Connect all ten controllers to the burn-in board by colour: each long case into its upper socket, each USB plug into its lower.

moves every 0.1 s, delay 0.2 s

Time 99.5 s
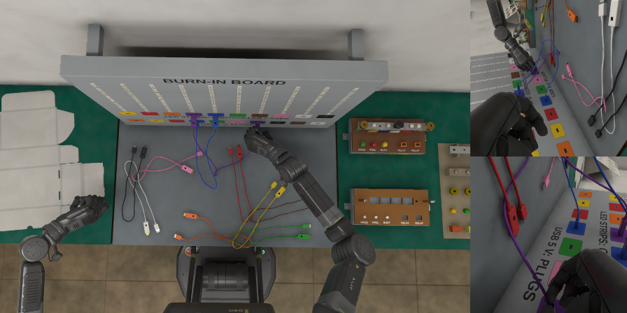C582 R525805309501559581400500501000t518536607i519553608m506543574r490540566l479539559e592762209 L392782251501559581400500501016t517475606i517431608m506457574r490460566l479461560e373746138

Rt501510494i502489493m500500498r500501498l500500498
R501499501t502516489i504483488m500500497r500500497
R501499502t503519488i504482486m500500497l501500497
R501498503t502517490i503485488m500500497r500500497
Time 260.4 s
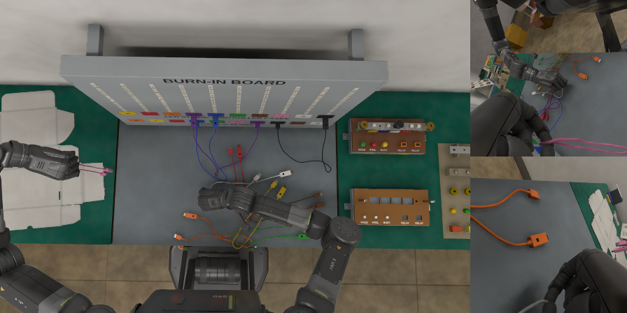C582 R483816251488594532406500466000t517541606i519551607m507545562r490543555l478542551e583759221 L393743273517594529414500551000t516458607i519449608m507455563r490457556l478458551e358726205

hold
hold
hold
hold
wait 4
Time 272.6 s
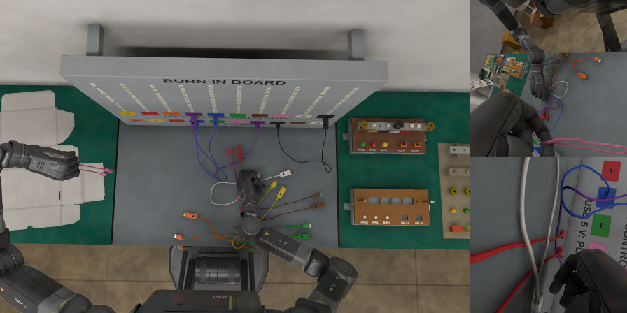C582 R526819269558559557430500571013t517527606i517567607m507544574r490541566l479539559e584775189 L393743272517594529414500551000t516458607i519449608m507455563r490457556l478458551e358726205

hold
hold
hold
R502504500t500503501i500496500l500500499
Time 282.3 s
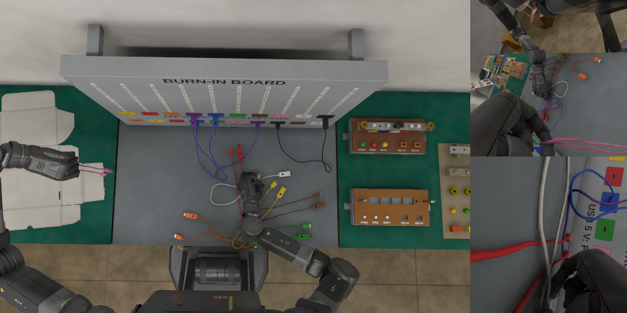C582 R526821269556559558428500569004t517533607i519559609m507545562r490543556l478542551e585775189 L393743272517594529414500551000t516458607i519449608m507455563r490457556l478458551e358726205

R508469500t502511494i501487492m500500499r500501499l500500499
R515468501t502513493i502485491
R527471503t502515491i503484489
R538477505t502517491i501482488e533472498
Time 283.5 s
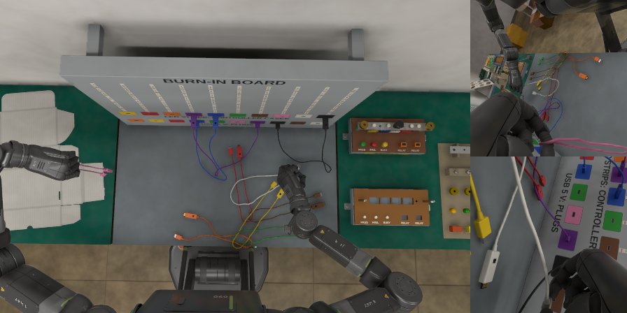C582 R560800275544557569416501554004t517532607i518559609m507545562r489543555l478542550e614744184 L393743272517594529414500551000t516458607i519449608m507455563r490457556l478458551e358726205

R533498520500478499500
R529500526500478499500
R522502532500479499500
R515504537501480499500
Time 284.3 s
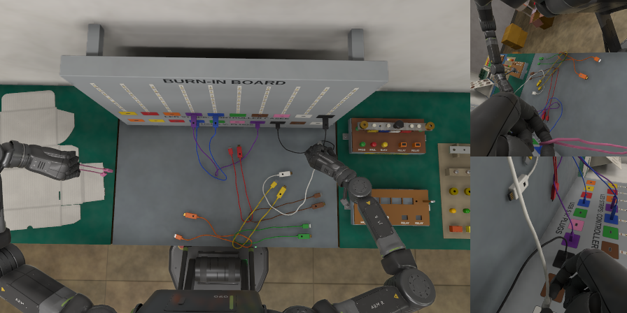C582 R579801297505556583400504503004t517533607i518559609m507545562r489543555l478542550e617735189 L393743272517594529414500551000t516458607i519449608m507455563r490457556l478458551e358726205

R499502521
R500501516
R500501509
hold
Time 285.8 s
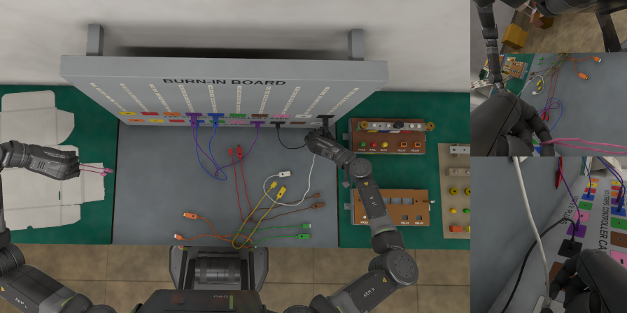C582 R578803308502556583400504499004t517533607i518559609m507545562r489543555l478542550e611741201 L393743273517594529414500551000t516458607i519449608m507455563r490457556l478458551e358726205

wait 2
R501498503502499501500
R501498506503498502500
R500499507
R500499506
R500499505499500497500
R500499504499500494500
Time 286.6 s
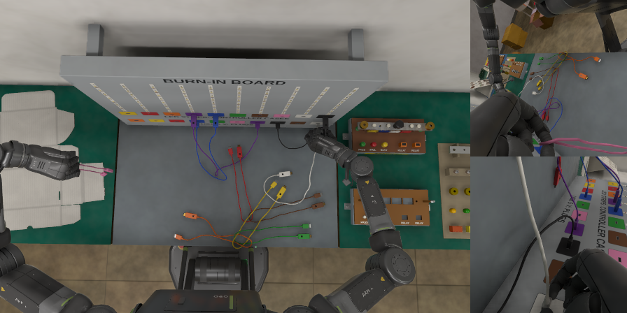C582 R578803310499554584400502498004t517533607i518559609m507545562r489543555l478542550e609743202 L393743273517594529414500551000t516458607i519449608m507455563r490457556l478458551e358726205

R500498504499499491500t501510495i502488493
R500499504498499491500t501512494i503486492r500500501
R501499505498499499500t501514492i503484490
R501499505499500506500t502516491i504483489
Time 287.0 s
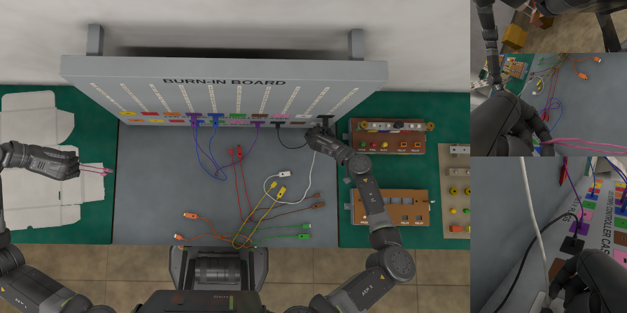C582 R578803311502554584400509497004t518533607i518559609m507545562r489543555l477542550e609742204 L393743272517594529414500551000t516458607i519449608m507455563r490457556l478458551e358726205

R501500505499500503500t502518490i504481487
R501500506499500496500t502519489i503480486
R501499506499500499500
R501499507499501505500
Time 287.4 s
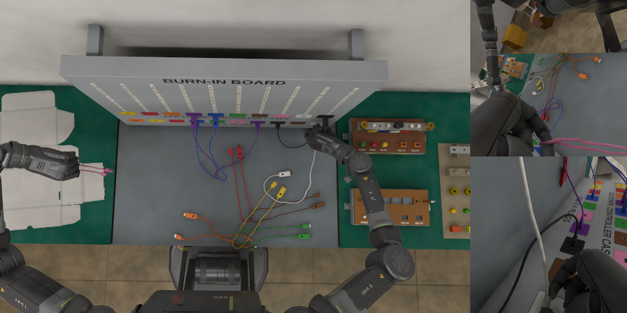C582 R578803312501556583400508496004t518533606i518559609m507545562r489543556l478542550e609742205 L393743272517594529414500551000t516458607i519449608m507455563r490457556l478458551e358726205

R501500508500501504500
R501500508500500499500
R501499508
hold
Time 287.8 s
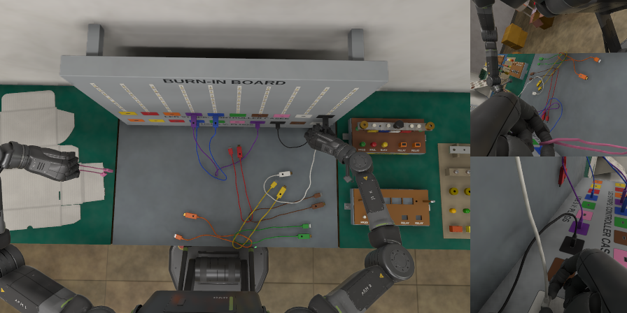C582 R578803312501556583400507496004t519533606i519559609m507545562r489543556l478542550e609742205 L393743272517594529414500551000t516458607i519449608m507455563r490457556l478458551e358726205

hold
hold
hold
hold
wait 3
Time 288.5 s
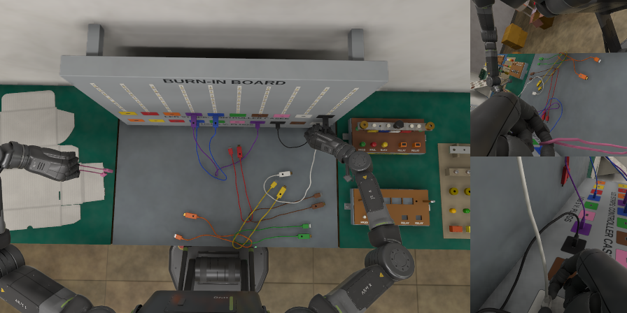C582 R578803313502556583401509496004t520532607i519559609m507545562r489543556l478542550e609742206 L393743272517594529414500551000t516458607i519449608m507455563r490457556l478458551e358726205

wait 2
R501499508500501497500
R501499510500501496500
R501499511500500499500
R501499512500500503500
hold
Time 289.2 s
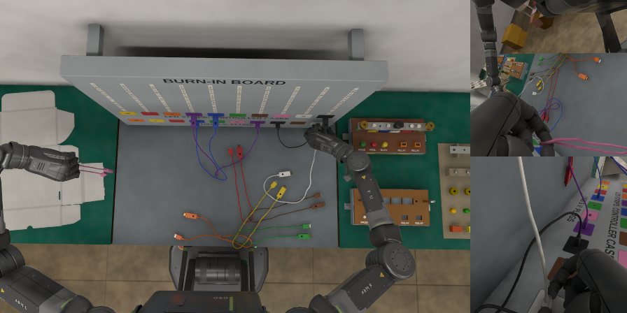C582 R578803313504556583401512496004t520532606i519559608m507545562r489543556l478542550e609741206 L393743272517594529414500551000t516458607i519449608m507455563r490457556l478458551e358726205

hold
hold
hold
hold
R501499503
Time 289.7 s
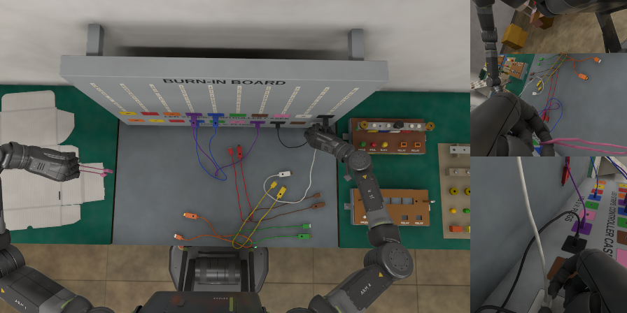C582 R578803313502556583401509496004t520532606i519559608m507545562r489543556l478542550e608742207 L393743272517594529414500551000t516458607i519449608m507455563r490457556l478458551e358726205

R501499496500501501500
R501499493500501504500
R500499492502501507500
R500499494502501506500t501518490i503481488r500500499
Rt501515491i503484490
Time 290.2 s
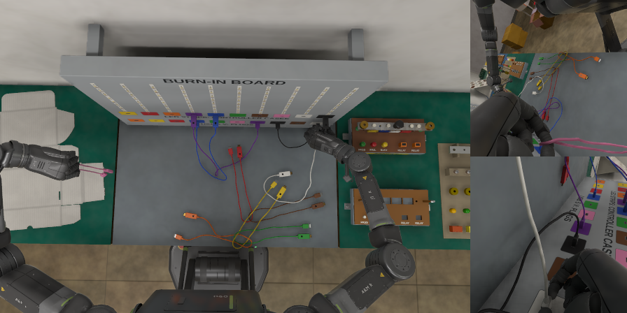C582 R578803312501555583400508497004t519532607i519558609m507545562r489543556l478542550e609742205 L393743273517594529414500550000t516458607i519449608m507455563r490457556l478458551e358726205

Rt501514492i503485491
Rt500509495i502489494
hold
hold
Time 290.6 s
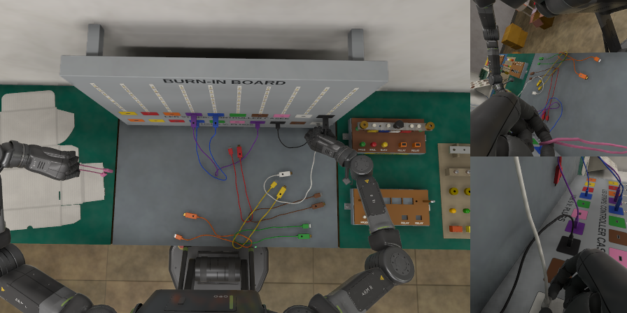C582 R578803311500554584400503498004t518532607i518558609m507545562r490543555l478542550e609743203 L393743272517594529414500551000t516458607i519449608m507455563r490457556l478458551e358726205

hold
hold
hold
hold
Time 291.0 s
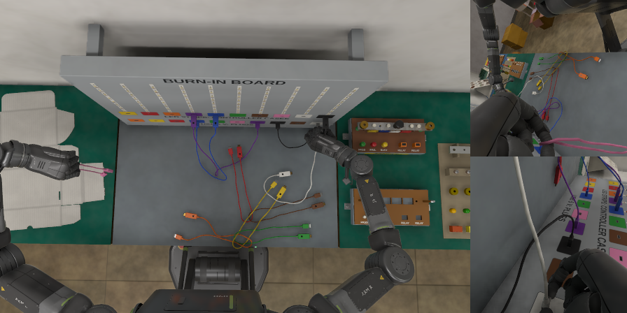C582 R578803311500554584400502498004t518533607i520558609m507545562r490543555l478542550e609743202 L393743273517594529414500551000t516458607i519449608m507455563r490457556l478458551e358726205

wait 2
R500498499499501503500
R500498499498503506500
R500498500
R500499502499501502500
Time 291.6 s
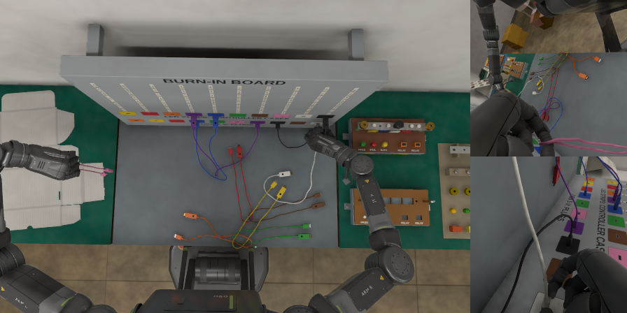C582 R578803311499555584400500499004t518533607i520558609m507545562r490543555l478542550e609743202 L393743273517594529414500551000t516458607i519449608m507455563r490457556l478458551e358726205

hold
R501498501
R502498501t501510495i501488493
R502499501500500499500
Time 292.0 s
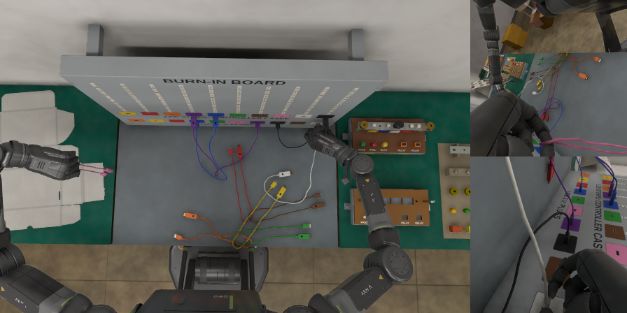C582 R578803311499556583400497500004t518533607i520558609m507545562r490543555l478542550e609744203 L393743273517594529414500551000t516458607i519449608m507455563r490457556l478458551e358726205

Rt501511494i500487492
R500500501499500499500t501513493i500485491
R500499502499500497500t501515492i502484490
R500499502499500495500t502517491i504482489
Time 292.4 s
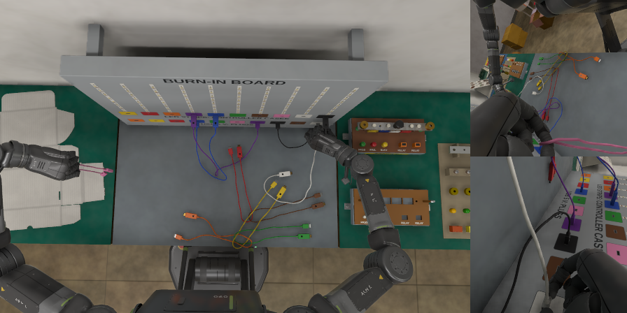C582 R578803311499556583400498500004t518533607i518559609m507545562r490543555l478542550e609744203 L393743272517594529414500551000t516458607i519449608m507455563r490457556l478458551e358726205

R499498503499500493500t502518489i503480487
R499498504498500492500t502519489
R500498505499499499500
R502499505499499506500
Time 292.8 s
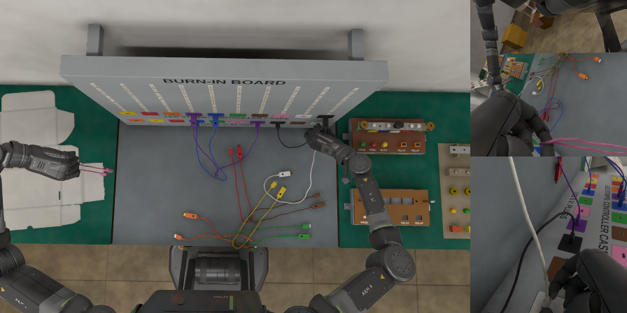C582 R578803312503557582400505500004t518533607i519559609m507545562r490543555l478542550e609742204 L393743272517594529414500551000t516458607i519449608m507455563r490457556l478458551e358726205

R502500505499500506500
R502499506499500500500
hold
R501499505
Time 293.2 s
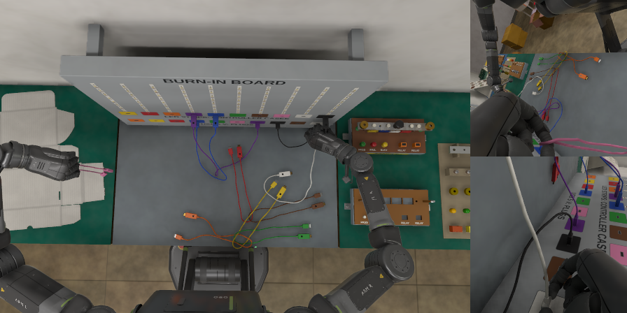C582 R578803312501558582400502499004t518533607i519559609m507545562r490543555l478542550e609742205 L393743272517594529414500551000t516458607i519449608m507455563r490457556l478458551e358726205

hold
hold
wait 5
R501499506500500497500
R501499508500500496500
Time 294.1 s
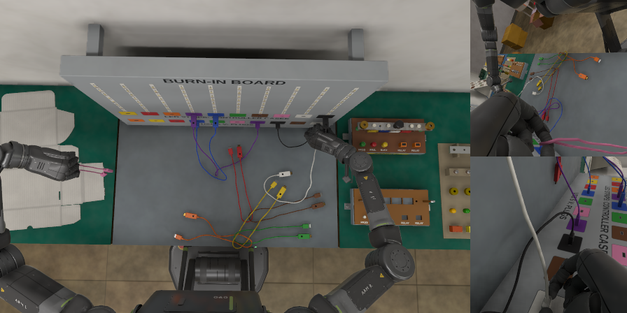C582 R578803312501558582400504499004t518533607i519559609m507545562r490543555l478542550e609742205 L393743272517594529414500551000t516458607i519449608m507455563r490457556l478458551e358726205

R501499509500500499500
R501500509499501503500
hold
hold
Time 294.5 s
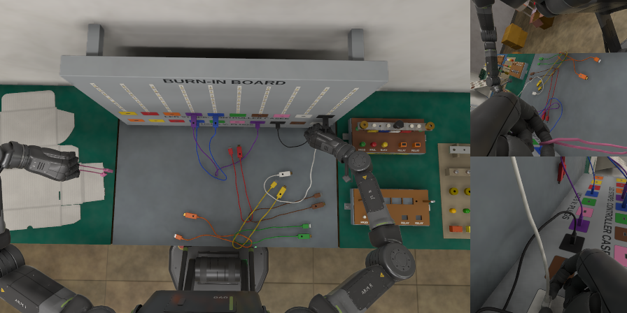C582 R578803313502558582400506499004t519533607i519559609m507545562r490543555l478542550e608741206 L393743272517594529414500551000t516458607i519449608m507455563r490457556l478458551e358726205

hold
hold
hold
R501499501
R501499496500500501500
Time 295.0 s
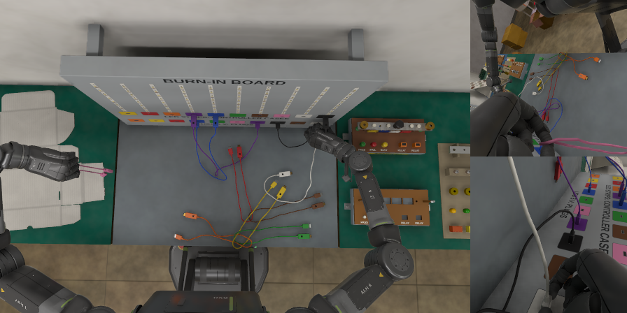C582 R578803313502558582400504499004t519533607i519559609m507545562r490543555l477542550e608742206 L393743272517594529414500551000t516458607i519449608m507455563r490457556l478458551e358726205

R501500493501500504500
R501500493502501507500
R500499494501501506500
R500498495
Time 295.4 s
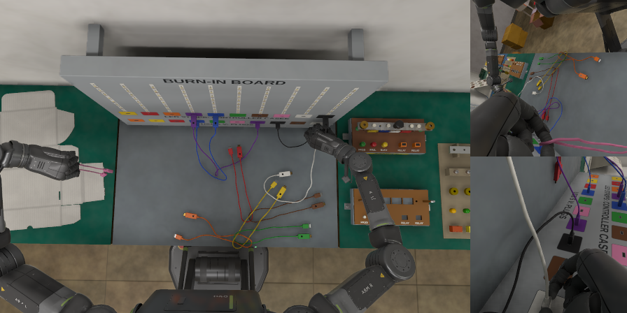C582 R578803312501557582400503500004t518533607i519558609m507545562r490543555l478542550e609742204 L393743273517594529414500550000t516458607i519449608m507455563r490457556l478458551e358726205

R500498498500500501500t502518489i504481487
Rt501514493i502485491
Rt501510495i502488493
hold
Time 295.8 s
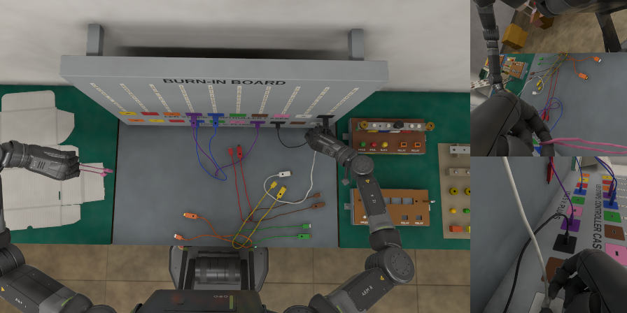C582 R578803311499556583400497501004t518533607i518558610m507545562r490543555l478542550e609743202 L393743272517594529414500551000t516458607i519449608m507455563r490457556l478458551e358726205

hold
hold
hold
hold
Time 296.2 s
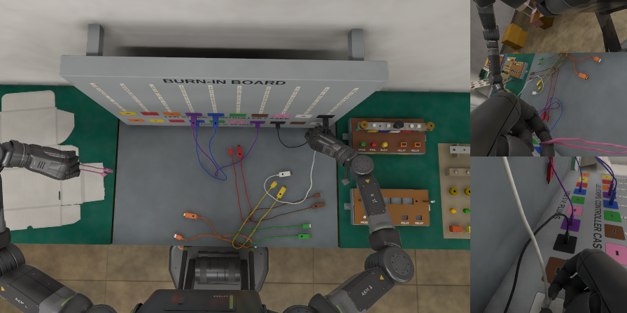C582 R578803311499556583400497501004t518532607i518558609m507545562r490543555l478542550e609743202 L393743273517594529414500551000t516458607i519449608m507455563r490457556l478458551e358726205

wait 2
R500499498499498499500
R500499498498497497500
R501499500
R500499503
R500499502
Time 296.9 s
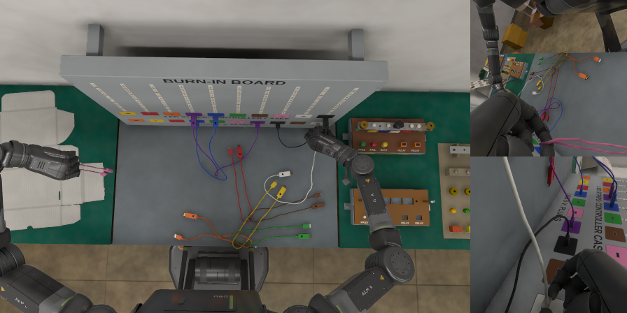C582 R578803310498557582400499499004t518532607i518558609m507545562r490543555l478542550e609743203 L393743273517594529414500551000t516458607i519449608m507455563r490457556l478458551e358726205

R500498501
R501498501
R502499501500499499500
Rt501511494
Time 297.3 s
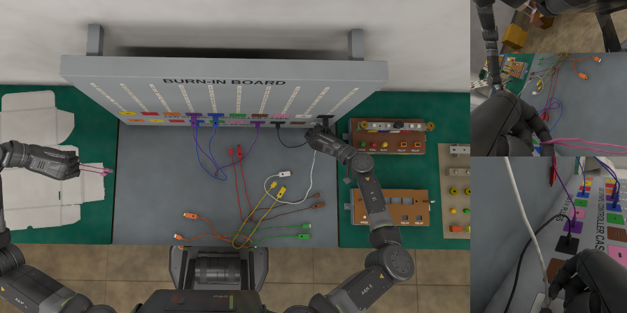C582 R578803311498558582400500498004t518532607i518558609m507545562r490543555l478542550e609742204 L393743273517594529414500551000t516458607i519449608m507455563r490457556l478458551e358726205

R501500501500500498500t501513493i503486492
R500500502499501497500t501515492i503484490
R499499502499500495500t501517491i504483489
R499499503499500493500t502518489i504481487
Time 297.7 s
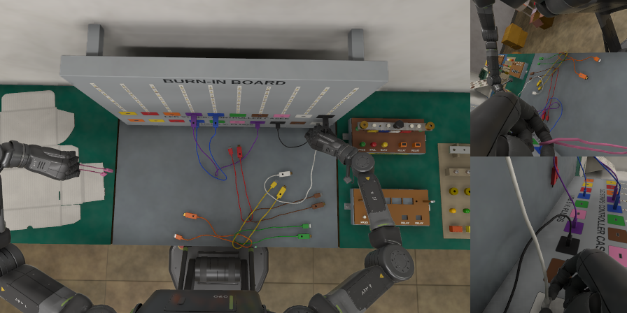C582 R578803311499558582400502497004t518532607i518558609m507545562r490543555l478542550e609742205 L393743272517594529414500551000t516458607i519449608m507455563r490457556l478458551e358726205

R499498504499499492500t502520488i504480486
R500498504498500499500
R502498504499500507500
R502499505499500506500
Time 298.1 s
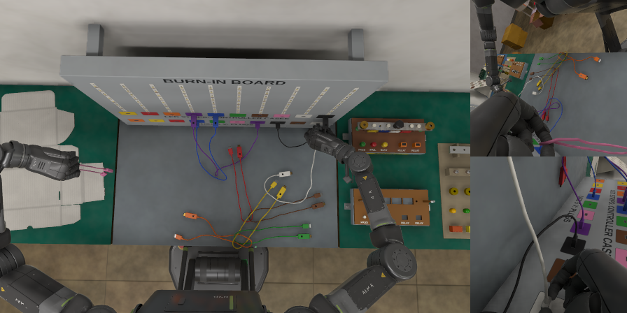C582 R578803312503559581400509497004t519532607i518558609m507545562r490543555l478542550e610740206 L393743272517594529414500551000t516458607i519449608m507455563r490457556l478458551e358726205

R502499505500500500500
R501499505
hold
hold
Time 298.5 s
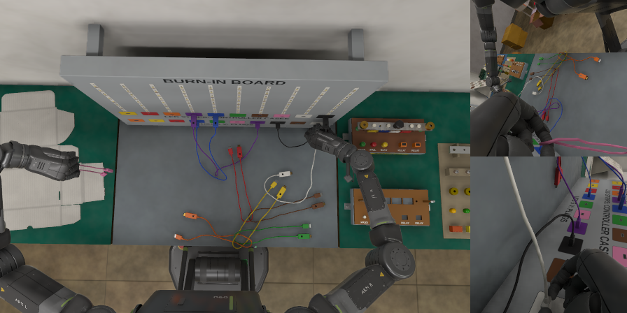C582 R578803312500560580400505496004t519532607i518558609m507545562r490543555l478542550e609741206 L393743272517594529414500551000t516458607i519449608m507455563r490457556l478458551e358726205

R501499504499500500500
hold
hold
hold
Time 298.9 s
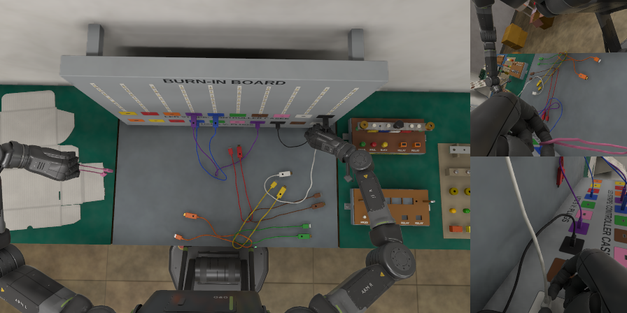C582 R578803312501560580400507496004t519532607i518558609m507545562r490543555l478542550e609740207 L393743272517594529414500551000t516458607i519449608m507455563r490457556l478458551e358726205

hold
R501500506500500498500
R501500507500500496500
R501500508500500499500
R501499508500501503500
hold
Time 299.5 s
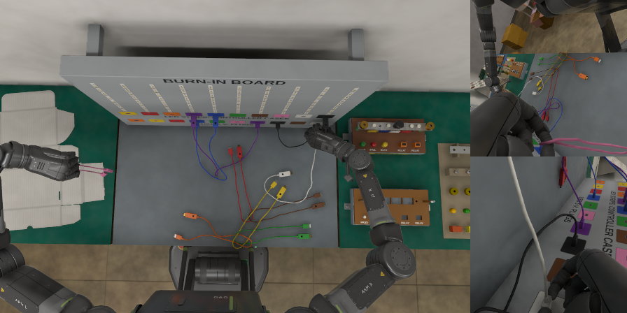C582 R578803312502560580401509496004t520532607i518558609m507545562r490543555l478542550e609740207 L393743272517594529414500551000t516458607i519449608m507455563r490457556l478458551e358726205

R502499507
R502499507
hold
hold
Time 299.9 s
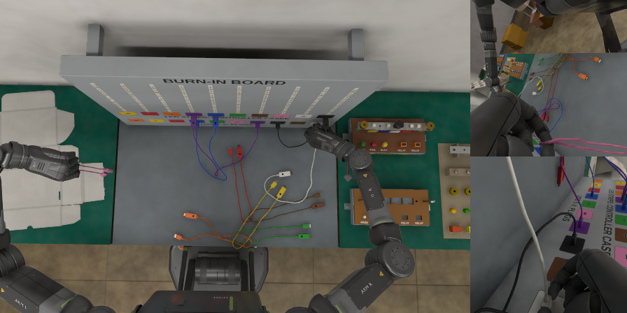C582 R578803313501559581400507496004t520532607i518558609m507545562r490543555l478542550e608741207 L393743272517594529414500551000t516458607i519449608m507455563r490457556l478458551e358726205

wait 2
R501499503
R500499500
R500500499
hold
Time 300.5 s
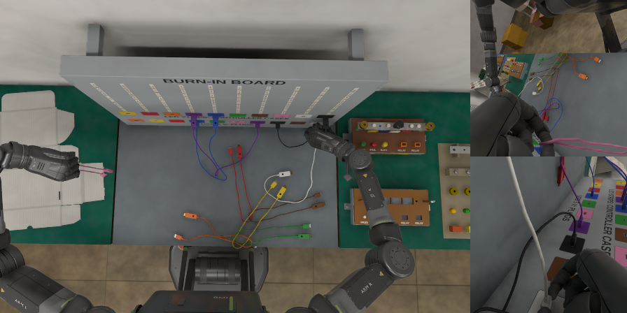C582 R578803313501559581400507496004t520532607i518558609m507545562r490543555l478542550e608741207 L393743272517594529414500551000t516458607i519449608m507455563r490457556l478458551e358726205

hold
hold
Rt500519488i504481487m500500501r500500501l500500501
Rt500513493i503488492m500499504r500499502l501500501
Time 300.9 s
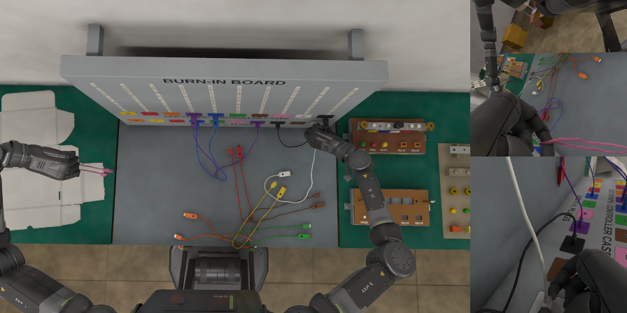C582 R578803312501559581400507497004t519532607i518558609m507545562r490543555l478542550e609740206 L393743272517594529414500551000t516458607i519449608m507455563r490457556l478458551e358726205

Rt498503499i500500497m500499508r500498506l501498505
Rt498496500i498507499m499500508l501498508
Rt497495500i496508499m499500506
Rt498495500i498507500m500500505r500500502
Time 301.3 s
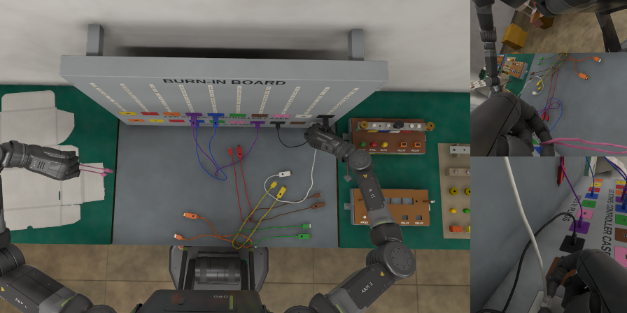C582 R578803312502559581400507497004t519532607i520559608m507544568r490542560l478540554e609740206 L393743272517594529414500551000t516458607i519449608m507455563r490457556l478458551e358726205

Ri499503500m500500502r500500502
Rt501500500i499500500m500500502l501500501
R501500498499500501500t501501500i500499500r500500502
R501501495499501503500r500500502
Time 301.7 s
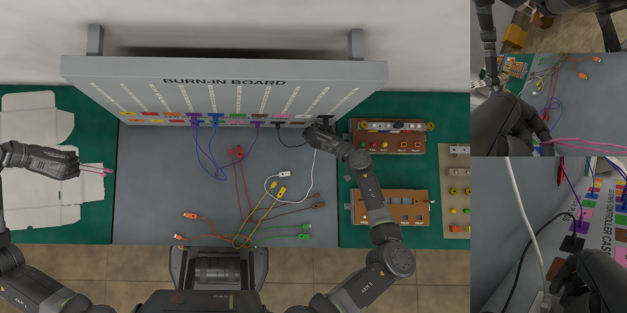C582 R578803313501559581400507497013t517527607i517567608m506544574r490541563l478540559e609740206 L393743273517594529414500551000t516458607i519449608m507455563r490457556l478458551e358726205

R502502491500502504500
R502502489501503505500r500499501
R502502489501503504500
Rr500499501
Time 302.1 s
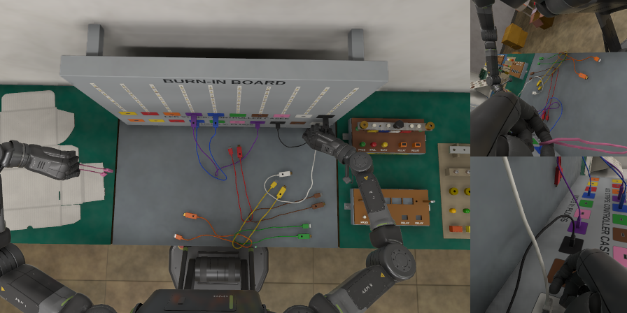C582 R578804310501559581400502499012t518528607i517566608m506544574r490541565l479539560e610741204 L393743273517594529414500551000t516458607i519449608m507455563r490457556l478458551e358726205

hold
hold
hold
hold
R500500499
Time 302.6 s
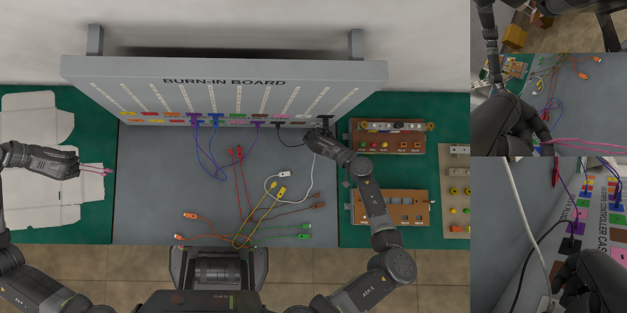C582 R579804309501559581400500501012t518528607i517566608m506544574r490540566l479539560e610742202 L393743273517594529414500551000t516458607i519449608m507455563r490457556l478458551e358726205

hold
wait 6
R500498498t500502500i500497500
R500497497t500505500i501495500
Ri501495500
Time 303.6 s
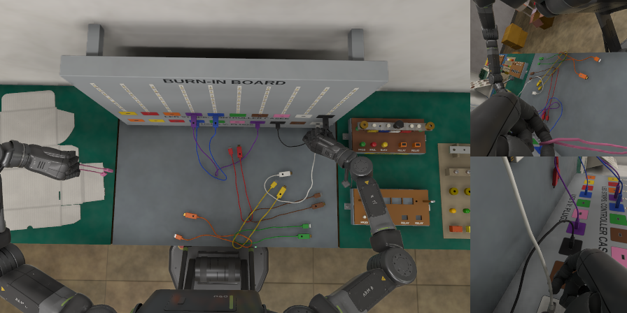C582 R579805309501559581400500501012t518528607i517566608m506544574r490540566l479539560e610742202 L393743273517594529414500551000t516458607i519449608m507455563r490457556l478458551e358726205

Ri501495500
R499499500i500495500
R500499501t500501500i500495500
R500499503t500502500i500495500
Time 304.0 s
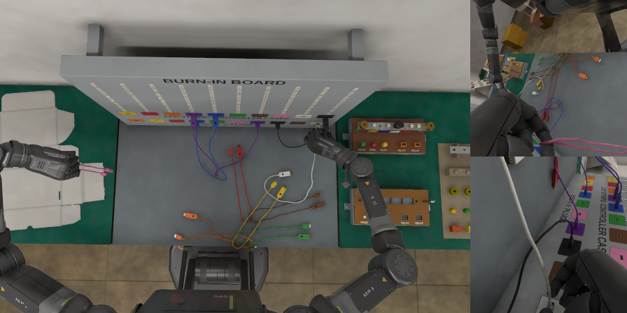C582 R579804308501559581400500501004t518533607i518561608m506544574r490540566l479539560e611742201 L393743273517594529414500551000t516458607i519449608m507455563r490457556l478458551e358726205

R500499504t500503500i501495500
R500500504t500503500i501495500
R501500504t500503499i501495499
R501499505t500501498i500497498
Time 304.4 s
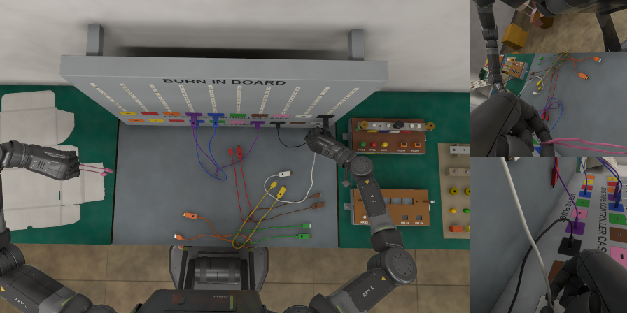C582 R578804309501559581400500501000t518535607i519555608m506544574r490540566l479539560e610742202 L393743273517594529414500551000t516458607i519449608m507455563r490457556l478458551e358726205

R501498507t501509495i502490494m500500497r500501498l500500498
R501498508t501516491i503485490r500500497
R502498509t502518490i504483489m500500497l501500497
R502497510m500500497r500500497
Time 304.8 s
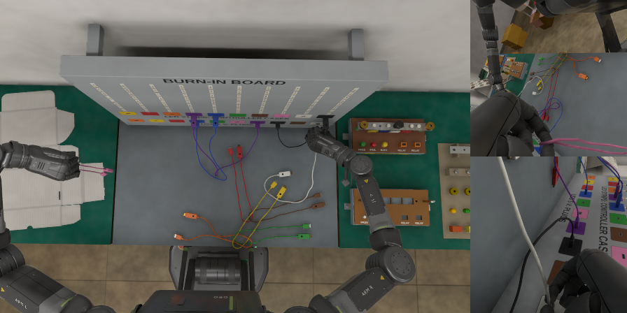C582 R578805310500559581400500500000t518536606i519553607m506544574r490540566l479539559e609742203 L393743272517594529414500551000t516458607i519449608m507455563r490457556l478458551e358726205

R503497512m500500497r500500497l501501498
R503496513m500500497l500500498
R504496514m500500497r500500497l500500498
R504496514
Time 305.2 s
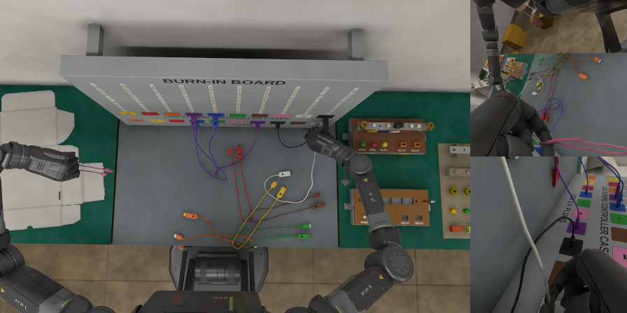C582 R578805310500559580400500500000t519537605i519552607m506544570r490540562l479540556e609743204 L393743272517594529414500551000t516458607i519449608m507455563r490457556l478458551e358726205

Ri503485490m500500497r500501497l500501498
hold
Rm500500497r500501498l500501498
hold
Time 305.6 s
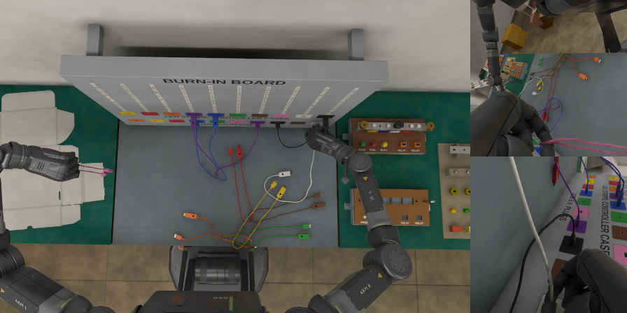C582 R578805311500559581400500500000t519539603i520551606m506544566r490540559l479540554e608743205 L393743272517594529414500551000t516458607i519449608m507455563r490457556l478458551e358726205

R503497508
R503497505m500501499r500501499l500501499
R503497501
R503497498
